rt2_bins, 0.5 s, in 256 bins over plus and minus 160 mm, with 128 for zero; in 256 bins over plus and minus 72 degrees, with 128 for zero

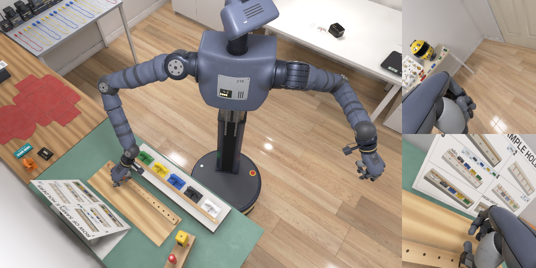R 391 -492 108, -2 -1 -100, 73 -68 -1, 4, tips 17 33 107, 18 61 108, 6 44 74, -10 40 66, -21 39 60. L 301 566 343, 1 0 -100, -75 -67 0, 0, tips 21 -44 80, 18 -47 124, 6 -44 74, -10 -40 66, -22 -38 60. Base. Camera 897 37 1444, -53 -12 -84, -17 98 -3

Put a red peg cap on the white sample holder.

0 88 101 84 129 126 105 243 128 128 127 128 128 128 128 128 128 128 128 128 128 128 128 128 128 128 128 128 128 255 128 128 128 128 128 128 128 128 128 128 128 128 128 128 128 128 128 128
